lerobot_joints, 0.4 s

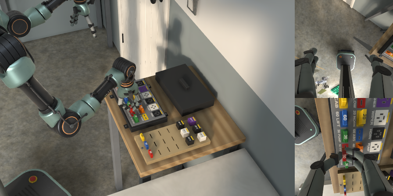R joints 9 21 96 19 -100 28, 480 -363 54, 8 -4 -100, 89 -44 9, 2, tips 0 -9 144, 12 10 146, -12 9 146. L joints 48 -20 62 -14 -111 100, 617 69 196, 0 0 -100, 0 -100 0, 126, tips 0 75 145, 12 -74 147, -12 -74 147. Torso joints 856. Base. Camera -318 -1155 1243, 53 46 -71, 66 -75 1
{"right_j1.pos": 8.9, "right_j2.pos": 21.4, "right_j3.pos": 96.3, "right_j4.pos": 19.3, "right_j5.pos": -100.1, "right_j6.pos": 28.1, "right_grip.pos": 1, "right_thumb_x.pos": 0.0, "right_thumb_y.pos": -9.3, "right_thumb_z.pos": 144.2, "right_index_x.pos": 11.5, "right_index_y.pos": 9.8, "right_index_z.pos": 145.9, "right_middle_x.pos": -11.5, "right_middle_y.pos": 9.3, "right_middle_z.pos": 146.5, "left_j1.pos": 48.1, "left_j2.pos": -19.7, "left_j3.pos": 61.7, "left_j4.pos": -14.0, "left_j5.pos": -110.9, "left_j6.pos": 99.9, "left_grip.pos": 100, "left_thumb_x.pos": 0.0, "left_thumb_y.pos": 75.1, "left_thumb_z.pos": 145.4, "left_index_x.pos": 11.5, "left_index_y.pos": -74.1, "left_index_z.pos": 146.5, "left_middle_x.pos": -11.5, "left_middle_y.pos": -74.1, "left_middle_z.pos": 146.5, "t1.pos": 855.6, "forward.pos": 0.0, "left.pos": 0.0, "turn_left.pos": 0.0}

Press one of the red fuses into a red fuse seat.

{"right_j1.pos": 10.7, "right_j2.pos": 21.2, "right_j3.pos": 92.7, "right_j4.pos": 19.4, "right_j5.pos": -99.5, "right_j6.pos": 25.6, "right_grip.pos": 0, "right_thumb_x.pos": 0.0, "right_thumb_y.pos": 29.8, "right_thumb_z.pos": 114.2, "right_index_x.pos": 11.5, "right_index_y.pos": -22.1, "right_index_z.pos": 125.8, "right_middle_x.pos": -11.5, "right_middle_y.pos": -25.3, "right_middle_z.pos": 124.1, "left_j1.pos": 48.1, "left_j2.pos": -19.7, "left_j3.pos": 61.8, "left_j4.pos": -14.0, "left_j5.pos": -111.0, "left_j6.pos": 99.9, "left_grip.pos": 100, "left_thumb_x.pos": 0.0, "left_thumb_y.pos": 75.2, "left_thumb_z.pos": 145.4, "left_index_x.pos": 11.5, "left_index_y.pos": -74.1, "left_index_z.pos": 146.5, "left_middle_x.pos": -11.5, "left_middle_y.pos": -74.1, "left_middle_z.pos": 146.5, "t1.pos": 855.6, "forward.pos": 0.1, "left.pos": 0.1, "turn_left.pos": 0.0}
